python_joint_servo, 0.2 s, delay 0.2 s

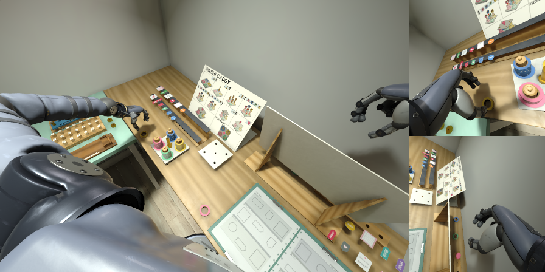R joints 95 54 -75 110 85 -72 23, 530 -171 442, 0 0 -100, 82 57 0, 35, tips 15 22 124, 24 72 125, 7 71 125, -10 40 66, -22 39 60. L joints 25 88 -63 83 88 -15 6, 438 601 113, 0 0 -100, -99 -14 0, 53, tips 15 -12 124, 24 -80 125, 6 -81 125, -10 -40 66, -22 -39 60. Torso joints 842. Base. Head 30 52. Camera 115 38 726, 53 31 -79, 50 -87 0
right.servo_j([1.658, 0.949, -1.312, 1.925, 1.486, -1.262, 0.398])
right.gripper.move(0.035)
right.move_thumb(0.015, 0.022, 0.124)
right.move_index(0.024, 0.072, 0.125)
right.move_middle(0.007, 0.071, 0.125)
right.move_ring(-0.010, 0.040, 0.066)
right.move_little(-0.022, 0.039, 0.060)
left.servo_j([0.436, 1.532, -1.102, 1.450, 1.542, -0.261, 0.104])
left.gripper.move(0.053)
left.move_thumb(0.015, -0.012, 0.124)
left.move_index(0.024, -0.080, 0.125)
left.move_middle(0.006, -0.081, 0.125)
left.move_ring(-0.010, -0.040, 0.066)
left.move_little(-0.022, -0.039, 0.060)
torso.move(0.842)
base.move(0.000, 0.000, 0.000)
head.move(0.525, 0.909)

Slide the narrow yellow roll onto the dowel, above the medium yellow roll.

right.servo_j([1.658, 0.950, -1.312, 1.925, 1.487, -1.262, 0.397])
right.gripper.move(0.034)
right.move_little(-0.021, 0.039, 0.059)
left.servo_j([0.408, 1.492, -1.086, 1.326, 1.872, -0.257, -0.260])
left.move_little(-0.021, -0.039, 0.060)
head.move(0.523, 0.909)
